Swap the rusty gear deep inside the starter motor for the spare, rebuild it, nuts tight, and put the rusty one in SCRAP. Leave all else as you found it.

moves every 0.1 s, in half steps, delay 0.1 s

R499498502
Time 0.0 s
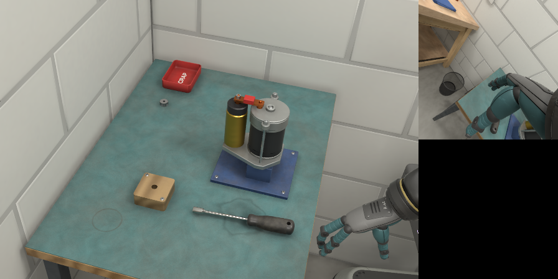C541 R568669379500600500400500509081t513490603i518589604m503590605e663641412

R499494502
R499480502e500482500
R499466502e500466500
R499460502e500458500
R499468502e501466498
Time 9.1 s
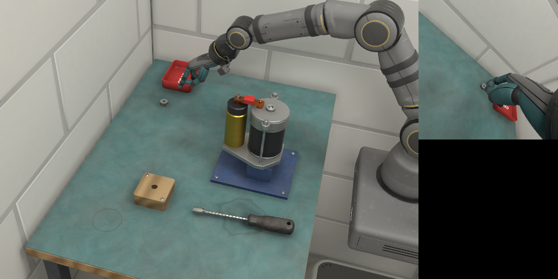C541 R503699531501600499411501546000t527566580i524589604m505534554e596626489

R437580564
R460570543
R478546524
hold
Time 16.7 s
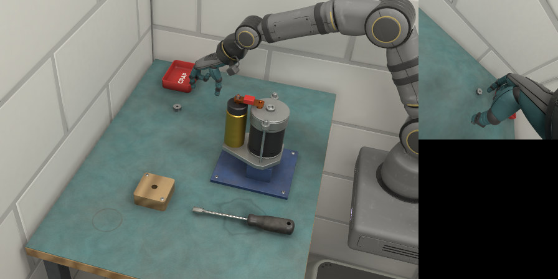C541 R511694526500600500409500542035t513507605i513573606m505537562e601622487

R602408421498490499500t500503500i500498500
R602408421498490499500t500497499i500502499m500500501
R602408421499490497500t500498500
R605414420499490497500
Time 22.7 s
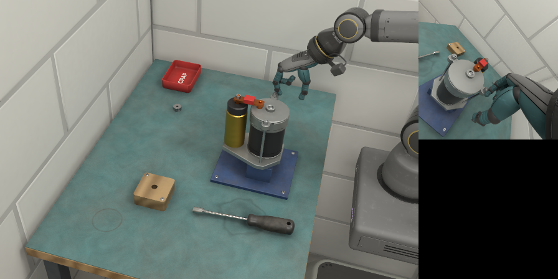C541 R556673494500600500404500528027t513508605i513559605m505537563e650615453

R490502492i499518500
R501500485i500505500
Ri501496500
R503500493
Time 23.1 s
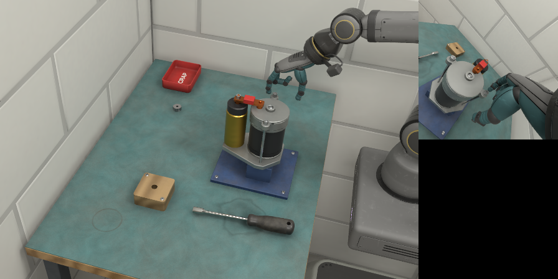C541 R555673493500600500404500528036t513508605i512577605m505537563e649615454

Ri501495500
Ri501495500
hold
Ri500494500
R502500501
R507500494i500493501
R511500487
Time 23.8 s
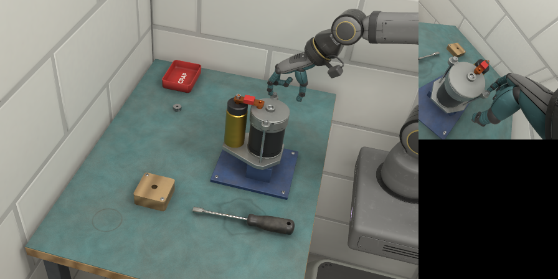C541 R555673492500600500404500528034t513508605i513574605m505537563e650615453

R515498482i501491501
R517498483i501489500
R517500489i501487500
R513500500i499488499
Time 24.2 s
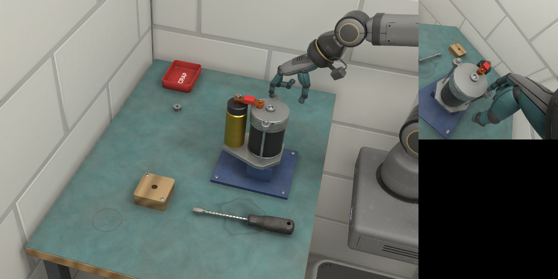C541 R556673490500600500404500528035t513508605i514575606m505537563e652616452

R504500512i499494499
R495500519i499503500
R489500524i500506501
R484500526i500507501
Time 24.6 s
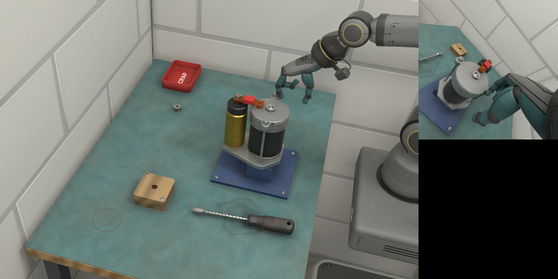C541 R558673491500600500404500528029t513508605i513564605m505537563e653617451

R482500525
R479500522i499510500
R480502514i498514500
R483502504i499518500
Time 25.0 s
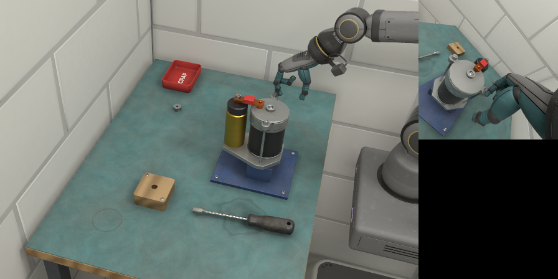C541 R556673494500600500404500528027t513508605i514559605m505537563e650615453

R491502490i499517499
R502500484i500504499
R510500480i501496500
R515500478i501494501
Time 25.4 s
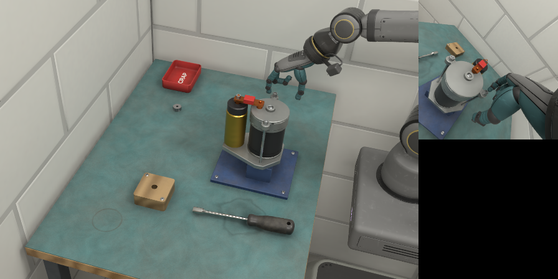C541 R555673493500600500404500528036t513508605i512577605m505537563e649615454

R516500480
R517498483i500493501
R514500490i500490500
R511498500i500489500
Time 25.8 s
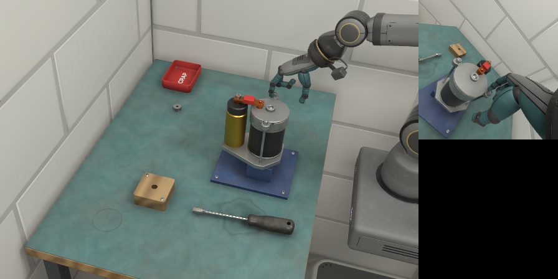C541 R557673490500600500404500528037t513508605i513578605m505537563e652616452

R504500512i499491500
R495500519i500498500
R489500524i500502500
R484500526i500504500
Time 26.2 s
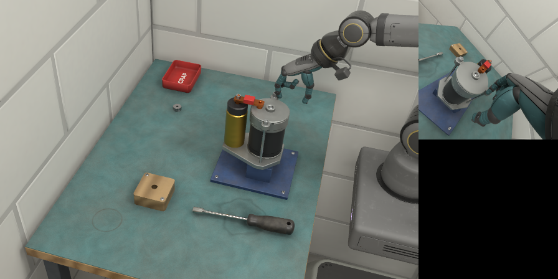C541 R558673491500600500404500528031t513508605i513566605m505537563e653617451

R482500525i499507500
R479500522i498511500
R482502514i498515500
R483502504i498518500
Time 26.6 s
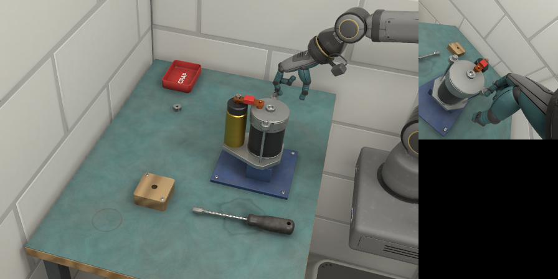C541 R556673494500600500404500528027t513508605i514559604m505537563e650615453

R490502492i499519500
R501500485i500506500
R510498480i501497501e513508482
R515500478i501493501
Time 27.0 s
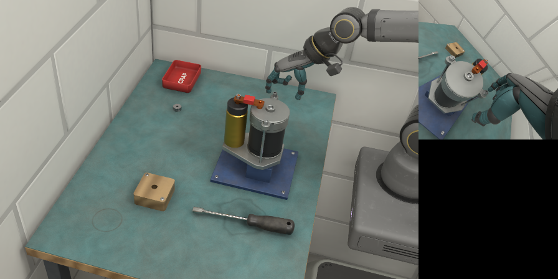C541 R555673493500600500404500528036t513508605i512578605m505537563e649615454

R516500480
R516500485i501493500
R514500490i501490500
R511500500i500488500
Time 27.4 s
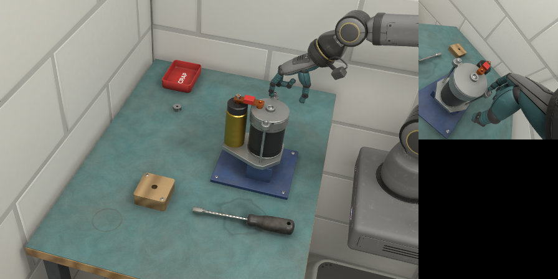C541 R557673490500600500404500528037t513508605i513578605m505537563e652616451

R504500512i499491500
R495500519i499498500
R489500524i500502500
R485500524i500504500
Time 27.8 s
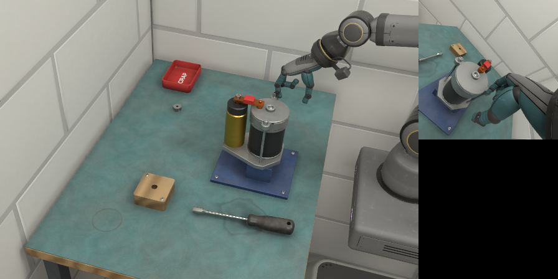C541 R558673491500600500404500528031t513508605i513566605m505537563e653617451

R482500525i499507500
R479500522i498511500
Ri498515501
R483502504i498518501
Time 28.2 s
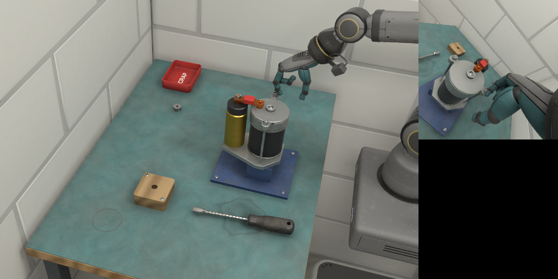C541 R556673494500600500404500528027t513508605i514559604m505537563e650615453

R490502492i499518500
R501500485i500503500
R510498480i501496500
R515500478i501493500
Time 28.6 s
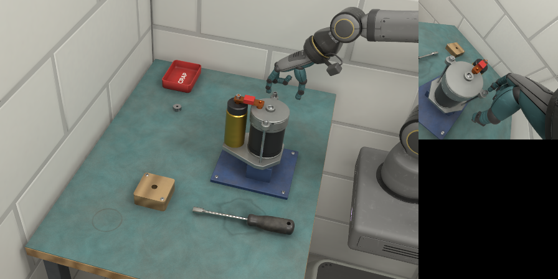C541 R555673493500600500404500528036t513508605i512578605m505537563e649615453

R516500480
R517500483i501493500
R514500490i501490501
R511500500i500488501
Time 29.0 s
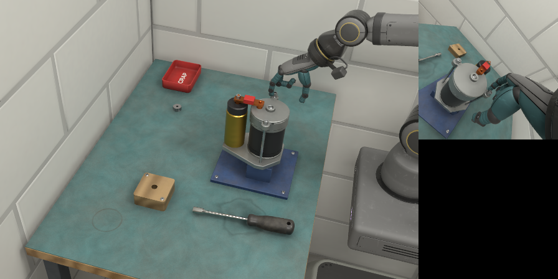C541 R556673490500600500404500528037t513508605i513579605m505537563e652616451

R504500512i499490500
R496500518
R489500524i500501500
R485500524i500504500
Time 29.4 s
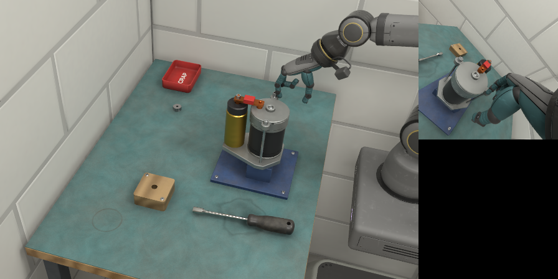C541 R558673491500600500404500528030t513508605i513566605m505537563e653617451

R482500525i499507500
R481500523i499511500
R482502514i498515500
R483502504i498518501
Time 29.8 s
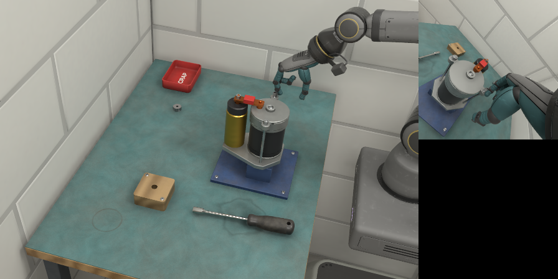C541 R556673494500600500404500528027t513508605i514559604m505537563e650615453

R490502492i499517500
R501498485i500504500
R510498480i501496500
R513500477i501494500
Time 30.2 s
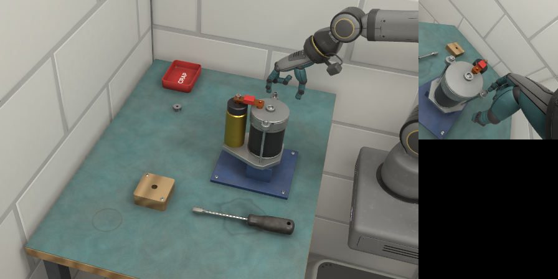C541 R555673494500600500404500528036t513508605i512577605m505537563e649615453

R514500480i501495500
R517500483i501493501
R516500491i501490501
R513500500i500488501
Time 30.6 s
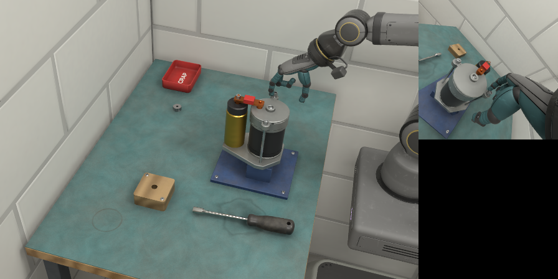C541 R556673490500600500404500528037t513508605i513578605m505537563e652616451

R504500512i499490500
R496500518i499497500
R487500523i500502500
R485500524i500504500
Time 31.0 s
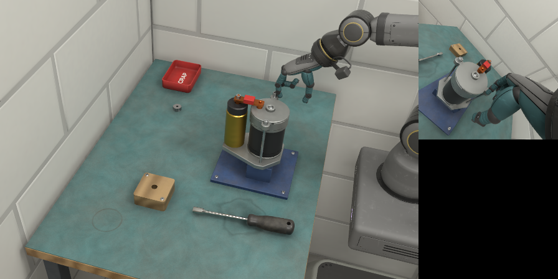C541 R558673491500600500404500528030t513508605i513566606m505537563e653617451

R482500525i499507500
R481500523i498511500
R482502514i498515500
R483502504i498518500
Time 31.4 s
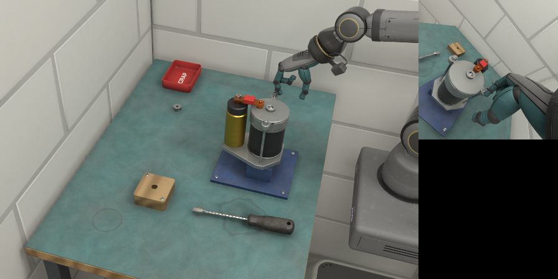C541 R556672494500600500404500528027t513508605i514559605m505537563e650615453

R490502492i499517499
R501500485i501504500
Ri501496500
R503500493i501494501
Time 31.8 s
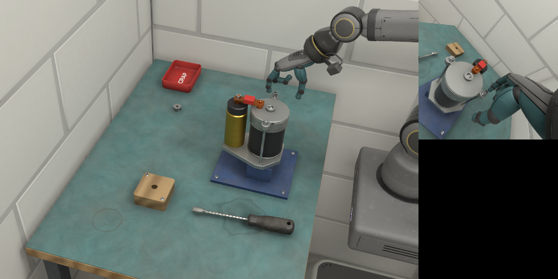C541 R555673493500600500404500528036t513508605i512577605m505537563e649615454

Ri500495500
Ri500495500
Ri501494500
hold
Ri501493500
R507500494i500493500
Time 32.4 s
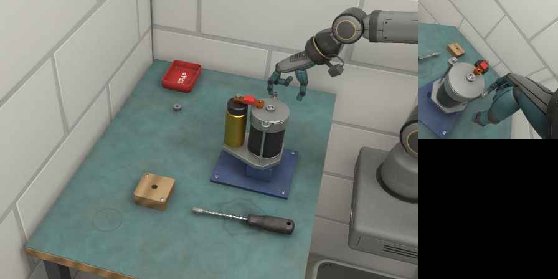C541 R555673492500600500404500528035t513508605i513574605m505537563e650615453

R511500487i500492500
R515500482
R519500484i500489501
R517500489
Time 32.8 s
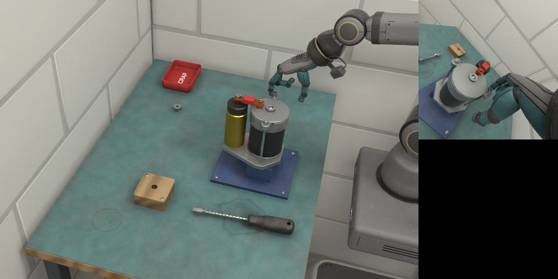C541 R556673491500600500404500528036t513508605i513576605m505537563e651616452

R513500500i500487500
R502498511i500496500
R496500518i500504500
R489500524i500506500
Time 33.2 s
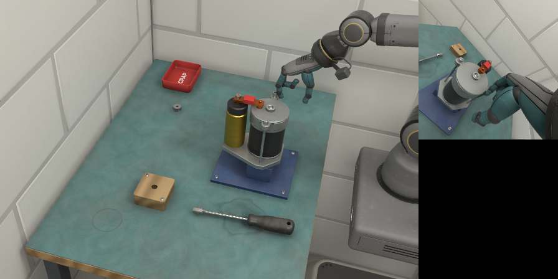C541 R558673490500600500404500528029t513508605i513564606m505537563e653617451

R486500527i500506500
R482500525i499507500
R479500522i498510500
R480502514i498514500
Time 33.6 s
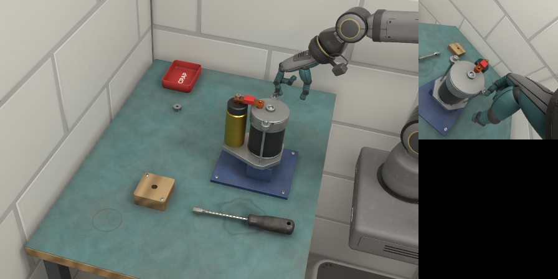C541 R557672493500600500404500528027t513508605i514559605m505537563e651616453

R483502504i498518500
R490502492i499519499
R501500485i500507499
R510498480i501497500
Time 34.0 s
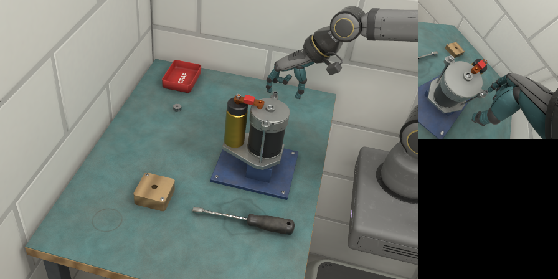C541 R554673494500600500404500528036t513508605i512577605m505537563e649615454

R513500477i501494501
R516500480i501494501
R516500485i501493501
R516500491i501490501
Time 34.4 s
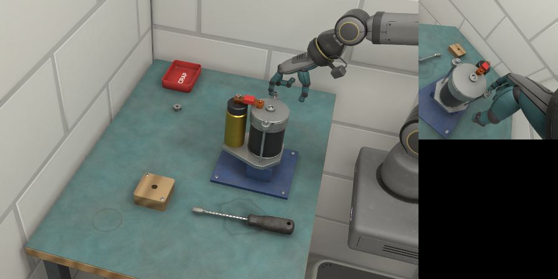C541 R556673491500600500404500528037t513508605i513578605m505537563e652616452

R511500500i500490501
R502500511i499495500
R496500518i499500500
R489500524i500503500
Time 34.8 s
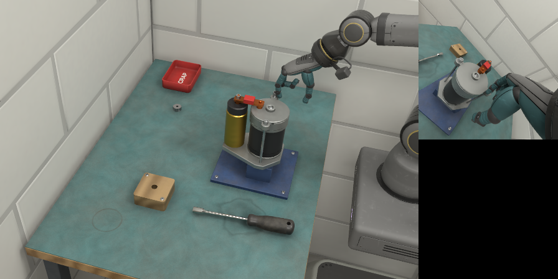C541 R558673490500600500404500528031t513508605i513567606m505537563e654617451

R484500526i500503500
R480500525i499506500
R479502522i499510500
R480502514i499514500
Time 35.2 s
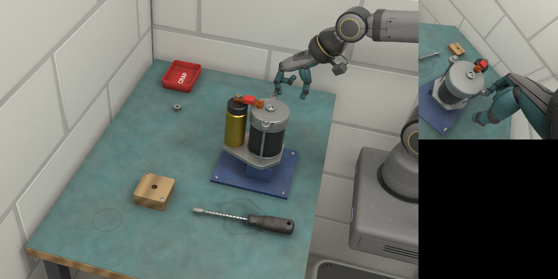C541 R557672493500600500404500528027t513508605i513560605m505537563e651616453

R484502503i499516500
R495500492
R503500486i500499500
R504500489i501496500
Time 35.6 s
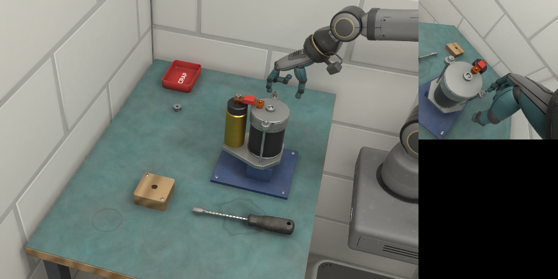C541 R555673494500600500404500528035t513508605i512576605m505537563e649615454

Ri501495500
R501500498i500497500
Ri500496500
hold
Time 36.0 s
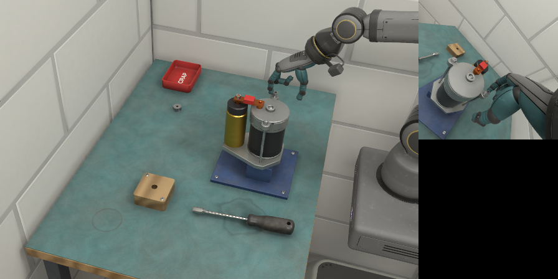C541 R555673493500600500404500528034t513508605i513574605m505537563e650615453

Ri501495500
hold
Ri501494500
R495500502i500494500
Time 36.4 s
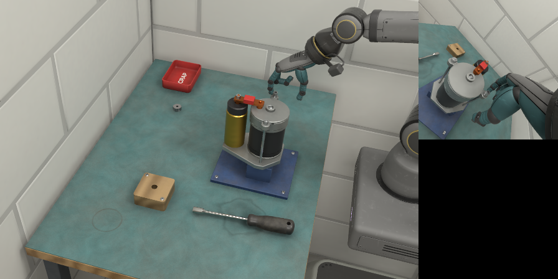C541 R555673492500600500404500528034t513508605i513573605m505537563e650615453

R490494503i500493500
R489476502
R491458496i500494500
R489452479i500497500
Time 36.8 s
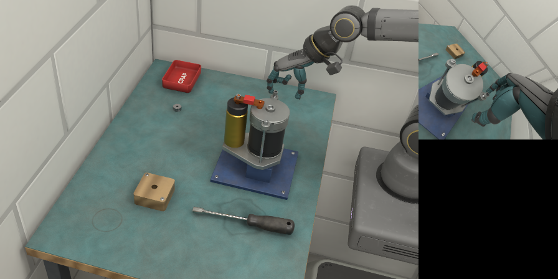C541 R554671493500600500404500528032t513508605i513569605m505537563e649615454

R484458458i500502500
R476476427i500504500e501506479
R468492404
R466508393
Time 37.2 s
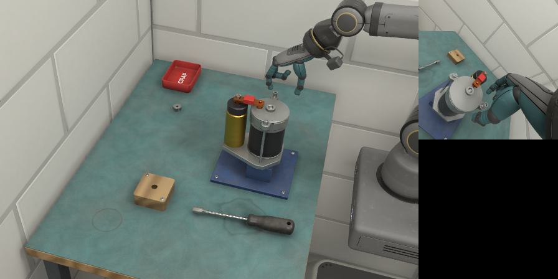C541 R551665485500600500404500528032t513508605i513569605m505537563e650615452

R465518395
R473528419
R482534446
R491528473
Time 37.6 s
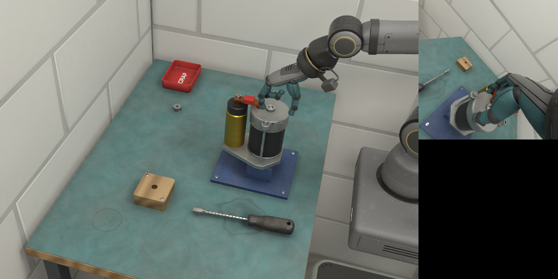C541 R546668470501600501404500528032t513508605i513570605m505537563e649616449

R495518490
hold
hold
hold
